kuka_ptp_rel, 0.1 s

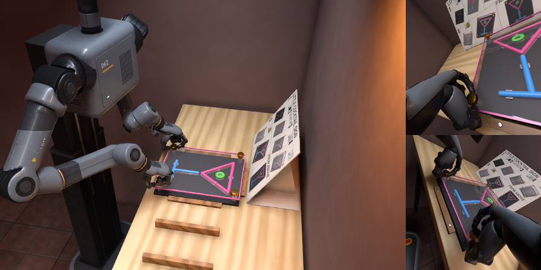R joints -1 56 -70 131 -7 -46 39, 284 -58 37, 0 0 -100, 68 73 0, 15, tips 17 25 108, 26 68 109, 6 44 74, -13 40 66. L joints -39 25 -52 125 -50 -85 99, 239 161 37, 0 -1 -100, -65 -76 1, 15, tips 17 -24 108, 26 -67 109, 6 -44 72, -13 -40 64. Torso joints 813. Base. Camera 798 -937 1006, -29 75 -59, 93 37 1

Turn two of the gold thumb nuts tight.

R: PTP_REL {A1 3.84, A2 1.35, A3 -2.31, A4 0.30, A5 4.81, A6 1.77, A7 -4.87}
R: GRIP(10.5)
R: SET_index({index_x -0.1, index_y -1.5, index_z 0.1})
L: PTP_REL {A1 -0.21, A2 -2.89, A3 0.66, A4 -1.04, A5 -0.56, A6 -2.31, A7 2.30}
L: GRIP(10.4)
